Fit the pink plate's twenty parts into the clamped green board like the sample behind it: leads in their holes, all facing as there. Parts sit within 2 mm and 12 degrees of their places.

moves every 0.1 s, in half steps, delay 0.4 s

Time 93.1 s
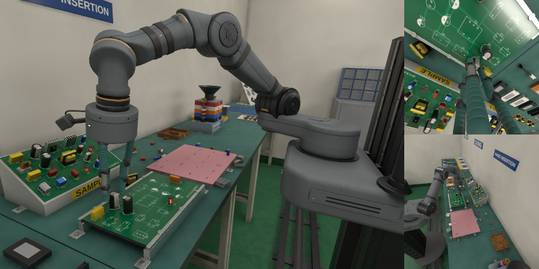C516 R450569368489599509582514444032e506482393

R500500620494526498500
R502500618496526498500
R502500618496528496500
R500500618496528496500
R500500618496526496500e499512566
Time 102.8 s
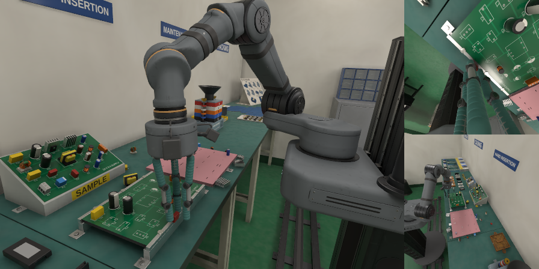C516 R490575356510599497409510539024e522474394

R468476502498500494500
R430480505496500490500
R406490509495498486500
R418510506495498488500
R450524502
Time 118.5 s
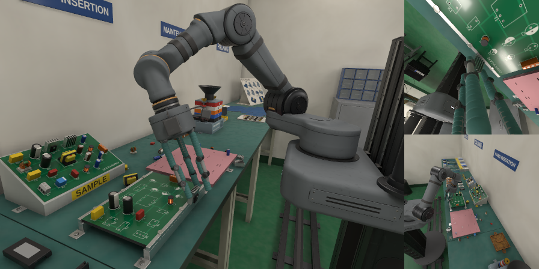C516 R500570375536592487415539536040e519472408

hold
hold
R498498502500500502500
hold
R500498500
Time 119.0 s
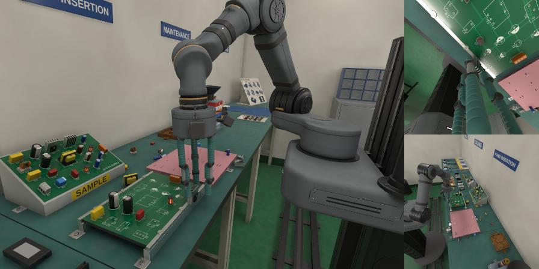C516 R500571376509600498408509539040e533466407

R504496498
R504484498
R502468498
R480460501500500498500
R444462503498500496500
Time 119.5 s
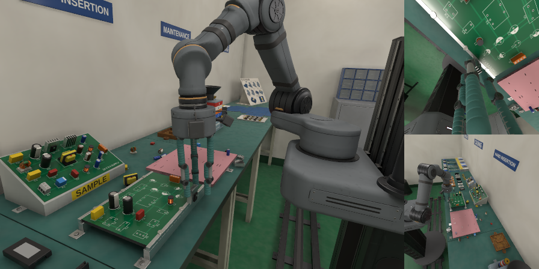C516 R500571376509600498408509539040e533466407

R414474504498500494500
R396490503498500494500
R390500503498500496500
R388502505498500496500
R394508507498500498500e413550484
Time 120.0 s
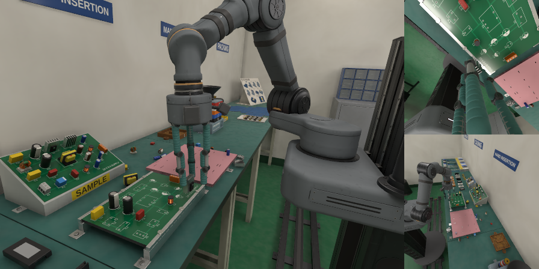C516 R495563376510599497408510539040e532464408

R408520504498500498500e423554486
R436532503
R466540502
R488534499
R498516500
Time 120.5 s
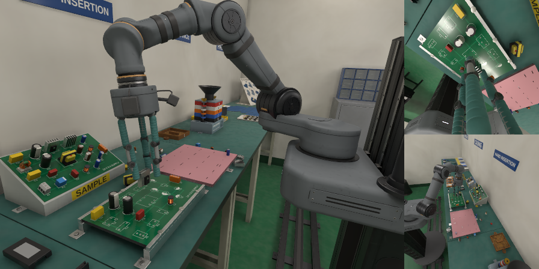C516 R466561376516599495409517539040e507475404

hold
hold
hold
R502502498
R502504498
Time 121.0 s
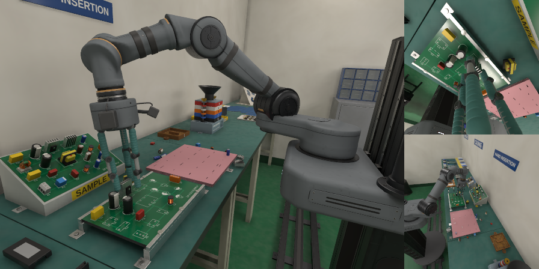C516 R457569377516599494409517539040e499483402

R500506500
hold
R500504500
R500506500
hold
hold
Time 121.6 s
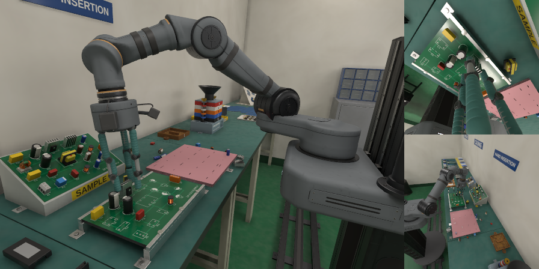C516 R457570376516599494409517539040e499483402

R500502500
R500498500
R500500500
R500502500
R500504500
R500506500
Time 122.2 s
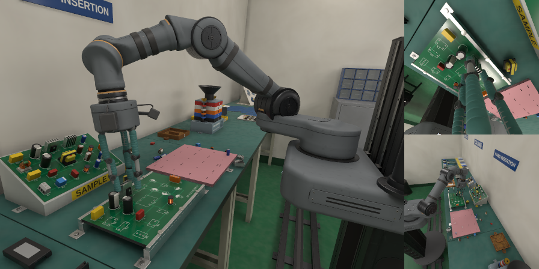C516 R457570376516599494409517539040e499483402

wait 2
R498502500
R498498500
R498500500
R500502500
R502504500
R500506500
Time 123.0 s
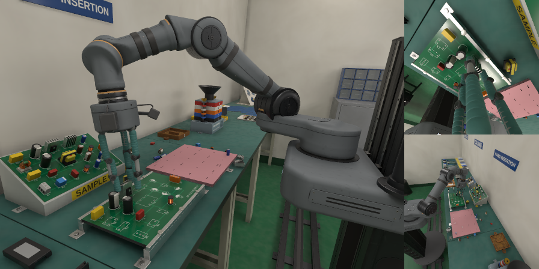C516 R457570376516599494409517539040e499483402

hold
hold
hold
R500502500
R500504500500500500510
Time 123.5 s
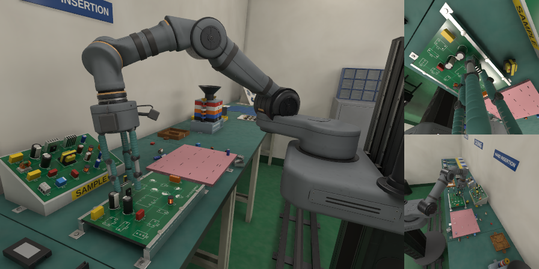C516 R457571377516599494409517539040e499483402

R500504500500500500505
hold
hold
R502498500
R502488500
R502476502
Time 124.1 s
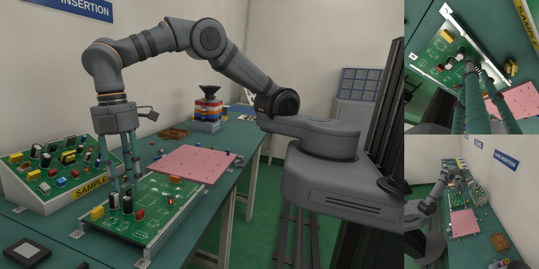C516 R457571377516599494409517539045e499484402

R508470510500498502500
R521470519500496502500
R550480542500494502500
R573490563500490504505
R586496576500488504500
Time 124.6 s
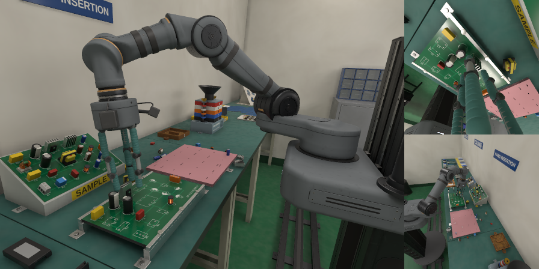C516 R457568377516599494409516538045e499482402

R590498576500488504500
R588500574500488502500
R588500576500488502500e587472552
R588500576502488502500e588472546
R590498576502488504500
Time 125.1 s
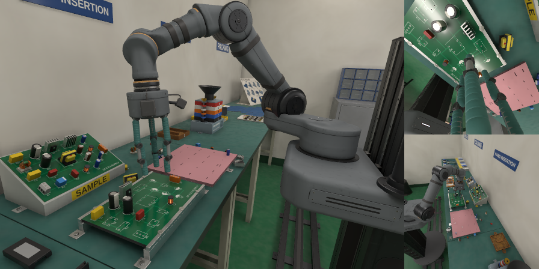C516 R474564392512599495406513531050e515472412

R588500576502488504500
R588500576502488502500
R588500576500486502500
R588500576502488502500
R588500576502488502500
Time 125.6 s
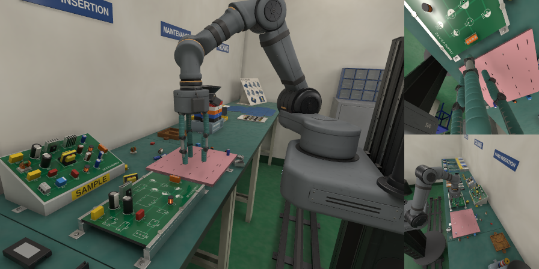C516 R498564413507600497402508520050e540462426

R588500576502488502500
R588500578502488502500
R584502574504488502500
R569520561504490502500
R550538544502494502500
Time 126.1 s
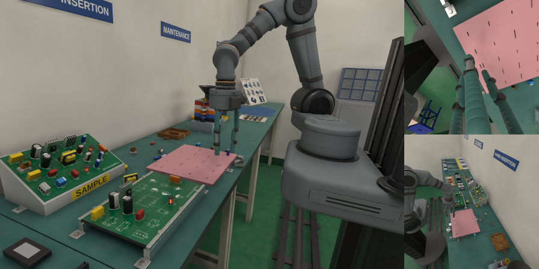C516 R522565434504600498400504508050e564455435

R525548525
R508546510
R500528500
R498510498
hold
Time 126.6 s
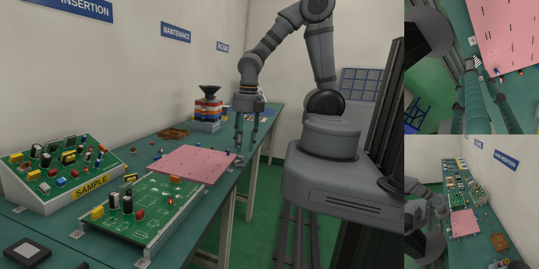C516 R540570450500600499400500499050e579453438

hold
hold
hold
R506514508
R511528514e488514509
R510536510e483518511
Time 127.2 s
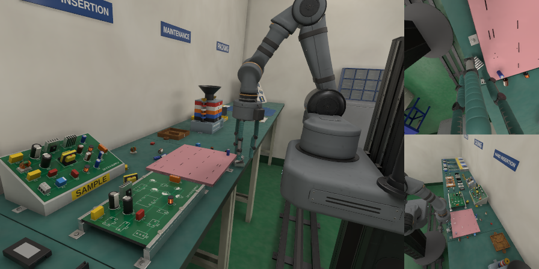C516 R540575450501600500400501499050e575455440

R504534504e480514509
R500524500
R500512500
hold
hold
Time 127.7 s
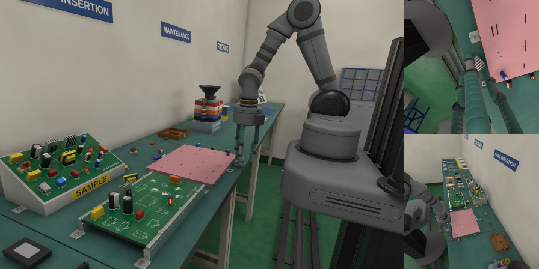C516 R542581452501600500400501499050e572457442

hold
R498500500500498500487
hold
R500500500
hold
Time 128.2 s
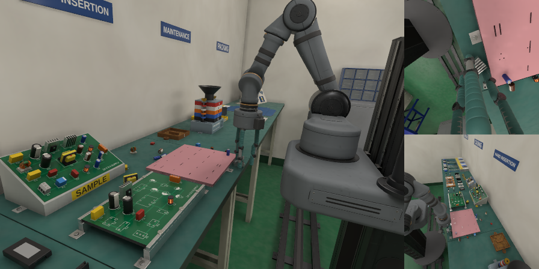C516 R542584452501600500400501499050e570459443

hold
hold
hold
hold
R500494500
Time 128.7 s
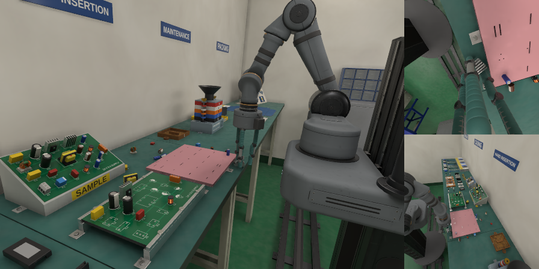C516 R542584452501600500400501498040e570459443

R498484498
R488474493500492500500
R473472483500478500500
R446480467502456500500
R421490450502436500500
R409496438500426498500
R407498438500424498500
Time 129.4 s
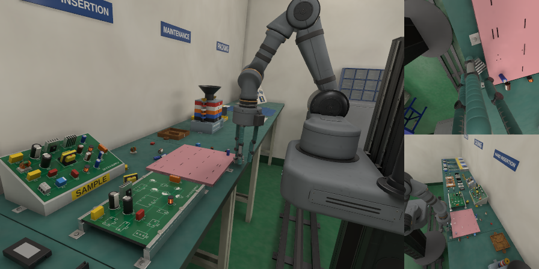C516 R540580451501600500400501494040e571457442

R407498440500424500500
R413500444500428500500
R434510457500446500500
R457520472500466502500
R481518489500484502500
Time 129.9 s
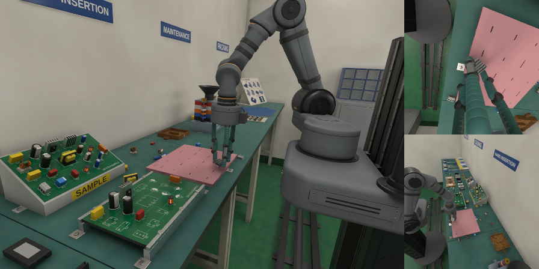C516 R518577436501600501423502436040e558458436

R496510498
hold
hold
R500500500500500502506
hold
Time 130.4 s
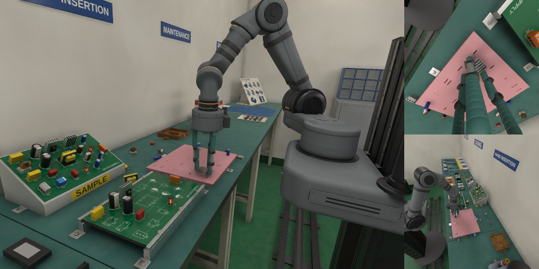C516 R505581428502600502451503413040e543462431

R500500500500500500500
hold
R500494500
R500484500
R500478500500514500500
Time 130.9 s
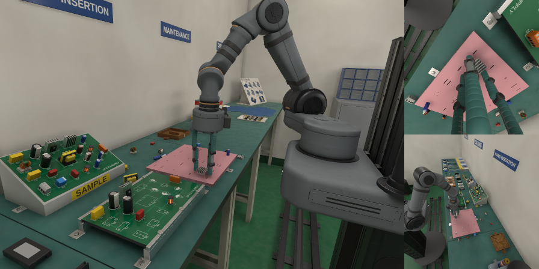C516 R505581428500600502451502413046e544462431

R498480500500538500500
R494484498500558500500
R494488498498570500500
R494492498498576502505
R496492498500578502500
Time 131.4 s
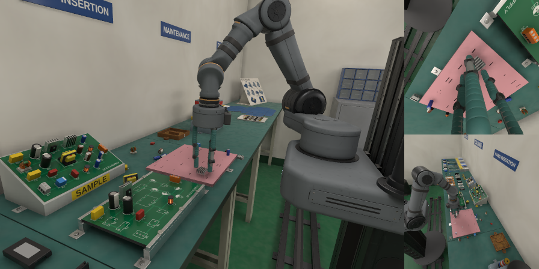C516 R505577428501600502445502417046e545461431

R496494498500576500500
R494494496500576500500
R492494498500578500500
R494494498500578500500
R496496498500576500500
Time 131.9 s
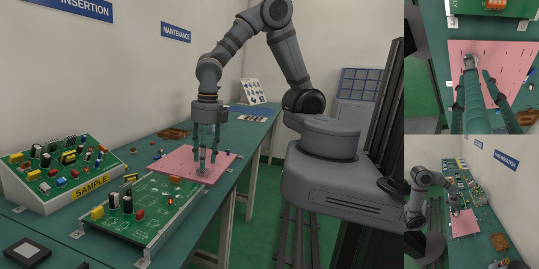C516 R504574428501600501405501470051e546460432

R494496498500576502500
R494496500500578502500
R494496498498578500500
R494496498498578500500
R494496498500576500500
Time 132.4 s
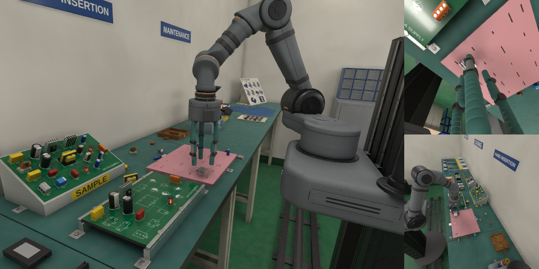C516 R502573427501600501409501541051e546460431

R496496498500576500500
R494496498500578500500
R494496498500578500500
R494496498500578500500
R496494498500576500500
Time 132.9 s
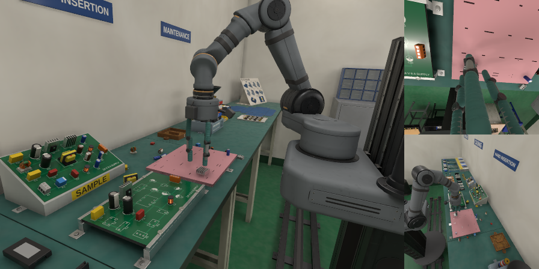C516 R501572427501600501460500591051e545460431

R494494498500576500500
R494496498500560502500
R498500500500530500500
Re520524499
R500500500
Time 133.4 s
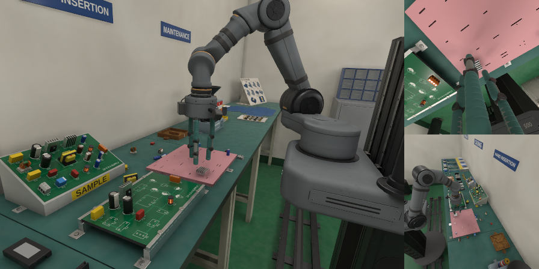C516 R499570426502600500531499595051e545460431

Re522524499
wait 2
R504508492
R507518482500498500500
R509528472
R509534470500498500500
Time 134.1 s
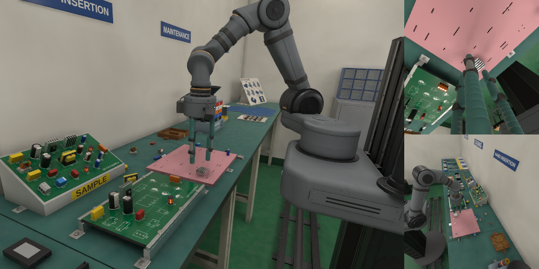C516 R499570426502600500550499587051e544460431

R505532480
R504528492
R502518498
R500508500
hold
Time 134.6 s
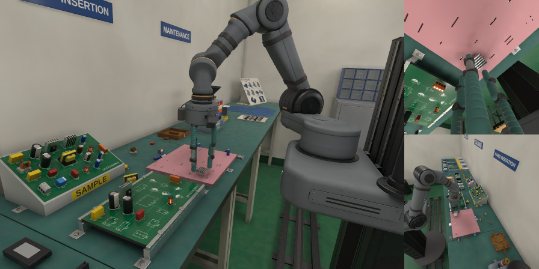C516 R500576421502600500549499587051e542462429

hold
R500500500500500502486
hold
hold
hold
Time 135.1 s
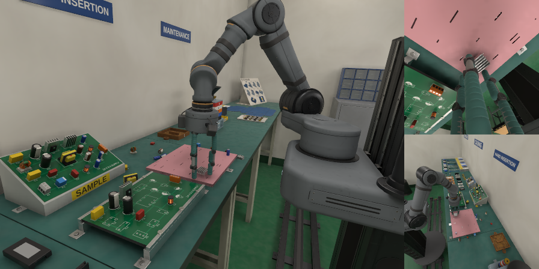C516 R501580420502600500548499587051e540463428

hold
hold
hold
hold
hold
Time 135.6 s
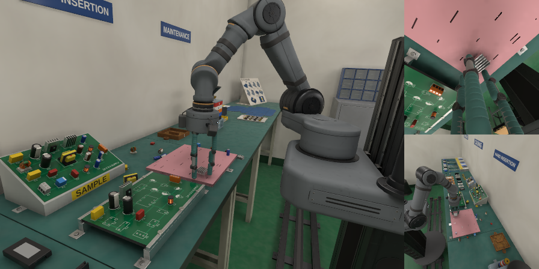C516 R501580420501600500548500587047e540463428

hold
R500494500500500500507
R500486500
R500470500
R500458496498496498500
R499454474496480490500
R496458450491464482500
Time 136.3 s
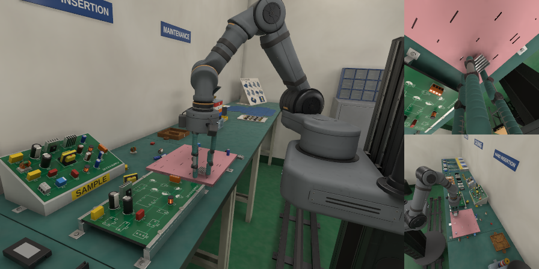C516 R501580420501600500548500587040e541463428

R493476432487452479500
R494494424485448479500
R494502422481446479500
R494500424477446479500
R494500426475448481500
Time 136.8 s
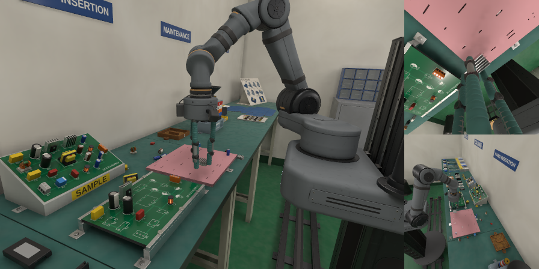C516 R501569414507600497536500593040e542460427

R494500424473450483500
R494500424469450485500
R494500424467450486500
R494498426465452486500
R494498426463454486500
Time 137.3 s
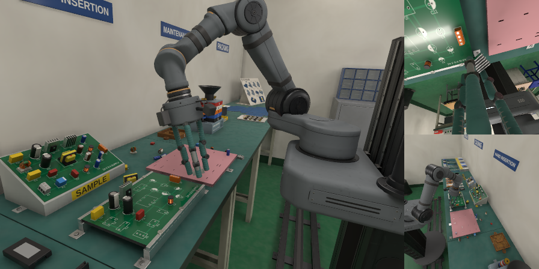C516 R499568394531594488488516598040e524466418

R494500426461456488500
R494500426459456490500
R492500424457458490500
R491504430457462490500
R488516451466472494500
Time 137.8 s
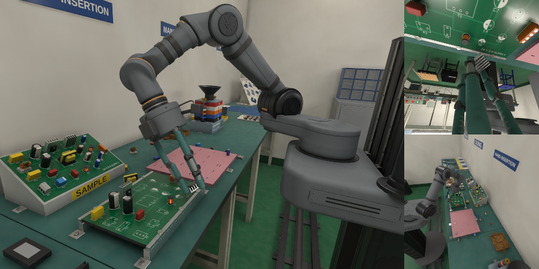C516 R498567374552583480453548574040e507476407

R485526475478484497500
R488518493
R488506503498500502500
R488498505505500512500
R490498504509500522500e530474505
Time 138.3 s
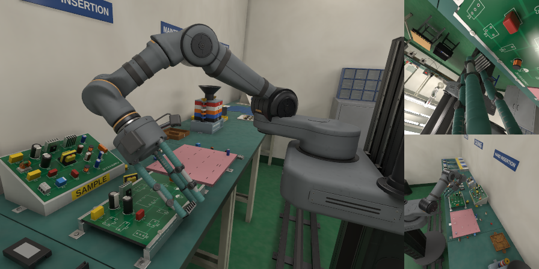C516 R496569355568568474439573531040e493489395

R490496504513500529500
R490494506514500533500
R488496507516500535500
R490498506518500537500
R492500506518500541500
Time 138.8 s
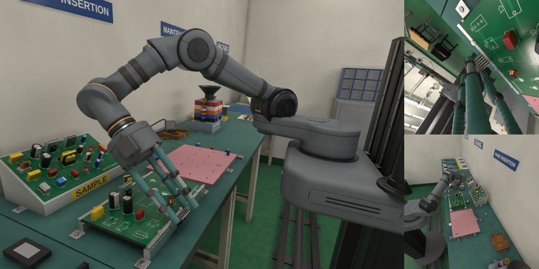C516 R493571354564572475434569529040e493490394

R494502504518500541500
R496504504520500543500
R498504502518500541500
R498500500511500527500
hold
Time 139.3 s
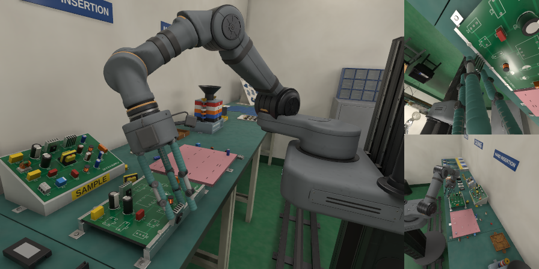C516 R492570355536592486415539536040e510477395

R496500502
hold
hold
hold
R502496500
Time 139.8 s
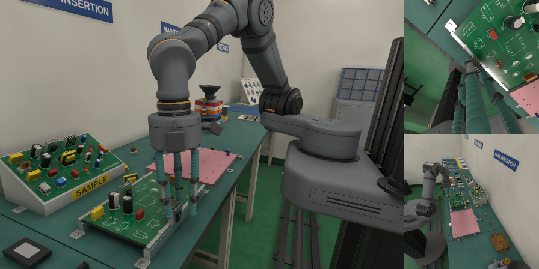C516 R491571356509600498408509539040e523470393

R506490498
R504474500500504500500
R498460504502512500500
R487460515504536502500
R479470523506558502500
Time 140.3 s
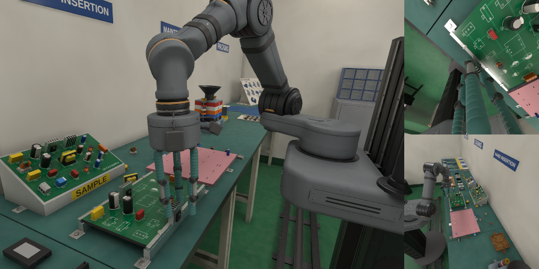C516 R491570356509600498408509539040e523470394

R475484527506570504500
R473494529506572504500
R473498529506572504500e499508514
R473500529506574504500
R473500529504574506500
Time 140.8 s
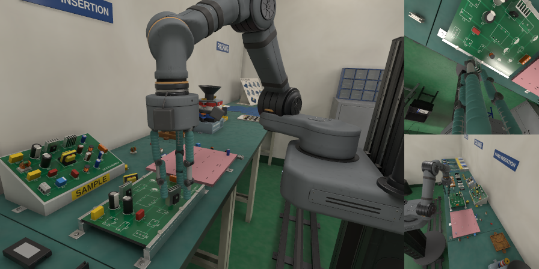C516 R488562359507600498425506566040e525466396

R473500529502574508500
R475500529502574506500
R475500527502572506500
R471500529502572506500
R473500529500574506500
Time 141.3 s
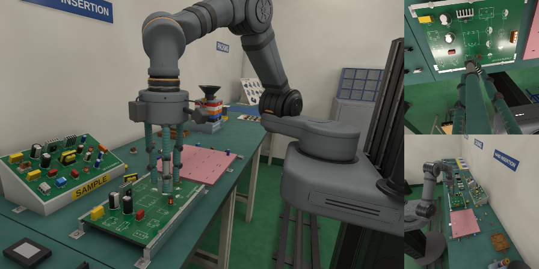C516 R481561367502600500485500599040e524468400

R473500529498574508500
R473500529498572508500
R475500529498572508500e499512514
R473500527498574508500e499514514
R475500527496574508500
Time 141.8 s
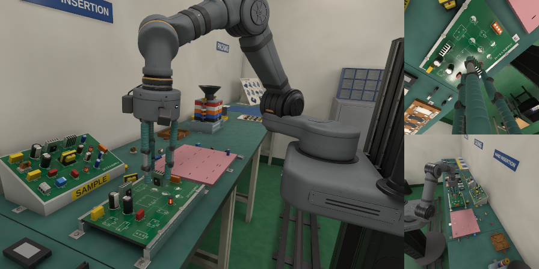C516 R474561375497600502552500585040e523468403

R473500529496572508500
R473500529494572510500
R473502529494572510500
R475510529492572510500
R475520527492568508500
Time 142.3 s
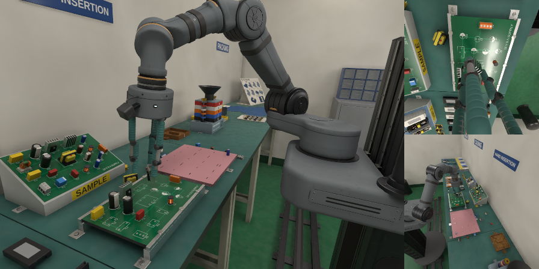C516 R467561382492600504594506532040e522471407

R483534519494548506500
R490540508498524504500
R498526502500510502500
R500508500
hold
